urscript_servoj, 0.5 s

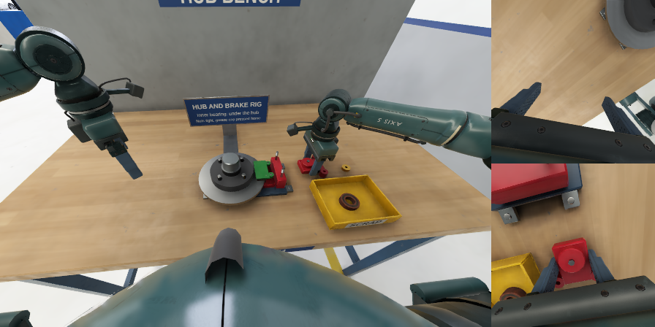R joints 87 54 -91 103 -93 86 -41, 461 -251 19, 1 0 -100, 100 1 1, 51. L joints 102 57 -87 112 101 -100 2, 411 245 142, 0 0 -100, -81 -58 0, 110. Torso joints 343. Base. Head -5 46. Camera 110 -7 412, 69 -6 -72, -9 -100 0
servoj([1.5151, 0.9343, -1.5959, 1.7994, -1.6265, 1.5054, -0.7148]) # right
rq_move(136) # right
servoj([1.7733, 1.0018, -1.5134, 1.9602, 1.7644, -1.7406, 0.0308]) # left
rq_move(1) # left
set_torso([0.343])
set_base([0.000, 0.000, 0.0000])
set_head([-0.0885, 0.8030])

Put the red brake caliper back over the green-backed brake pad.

servoj([1.6624, 0.8600, -1.5283, 1.8218, -1.4940, 1.6598, -0.6161]) # right
rq_move(163) # right
servoj([1.7703, 1.0033, -1.5151, 1.9617, 1.7615, -1.7372, 0.0301]) # left
set_torso([0.344])
set_base([0.000, 0.000, -0.0003])
